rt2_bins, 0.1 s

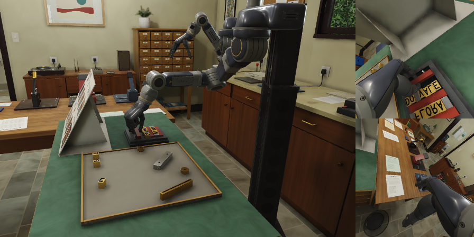R 340 -401 312, 0 0 -100, 97 -26 0, 96, tips 15 -12 123, 21 106 124, 4 106 125, -13 107 122, -28 104 102. L 509 128 39, -13 -11 -99, -92 -35 16, 3, tips 16 -35 124, 16 -60 125, 7 -45 63, -10 -43 56, -22 -42 51. Base. Camera 297 1156 446, 3 -95 -32, -100 -4 2

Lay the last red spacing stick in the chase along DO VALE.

0 128 128 128 128 128 128 0 128 128 128 128 128 128 128 128 128 128 128 128 128 128 128 128 129 127 131 130 128 255 128 128 128 128 128 128 128 128 128 128 128 128 128 128 128 128 128 128
